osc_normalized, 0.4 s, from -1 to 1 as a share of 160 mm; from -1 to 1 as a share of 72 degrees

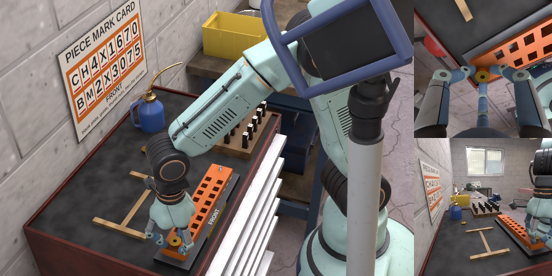R 306 237 64, 1 -1 -100, -85 -52 0, 32, tips 0 -24 146, 21 12 146, -21 12 147. Base. Camera -55 838 933, 32 -70 -64, -92 -40 -2

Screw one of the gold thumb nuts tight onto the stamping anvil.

[0.002, 0.002, 0.000, 0.000, 0.000, -0.140, 0.74, 0.000, 0.018, 0.001, -0.012, -0.008, 0.001, 0.036, -0.016, 0.001, 0.000, 0.000, 0.000]
